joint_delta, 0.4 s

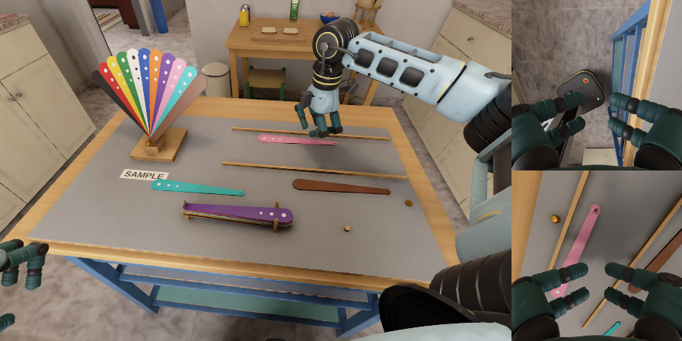R joints 99 64 -92 89 -86 95 27, 501 -365 79, 0 1 -100, -100 4 0, 18, tips 19 -17 109, 19 17 109, -19 17 109, -19 -17 109. L joints 128 73 -116 135 -75 90 28, 340 243 88, 0 0 -100, 85 -53 0, 28, tips 19 22 109, 19 -22 109, -19 -22 109, -19 22 109. Torso joints 620. Head -24 48. Camera 125 -33 459, 61 -27 -74, -41 -91 0

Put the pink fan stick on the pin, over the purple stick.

R452502488399473449675499t500500499i500500500m500500500r500500500 L500500500500500500500501t500500500i500500500m500500500r500500500
